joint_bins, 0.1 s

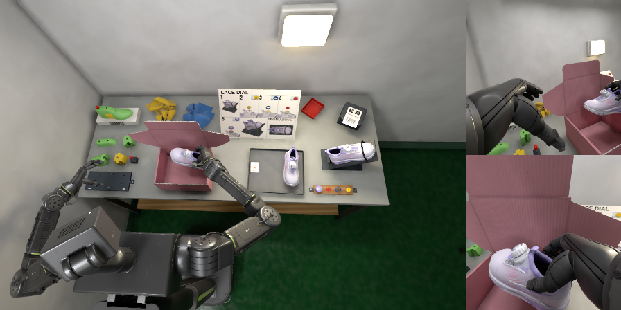R joints 30 44 -52 111 29 -41 80, 523 -83 224, 11 66 -74, 99 -12 4, 47, tips 15 7 105, 17 65 105, 3 68 105, -11 68 102, -23 66 91. L joints -42 48 37 131 97 -35 -2, 391 297 342, 32 -64 -70, -91 0 -42, 81, tips 13 10 103, 18 -89 104, 3 -90 105, -10 -90 102, -24 -88 86. Torso joints 880. Base. Camera 64 -358 1389, 37 8 -93, 3 -100 -7

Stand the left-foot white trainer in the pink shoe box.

134 124 122 123 131 129 124 103 128 128 128 128 128 128 128 128 128 128 128 128 128 128 128 128 128 128 128 128 128 128 255 128 128 128 128 128 128 128 128 128 128 128 128 128 128 128 128 128 128 128
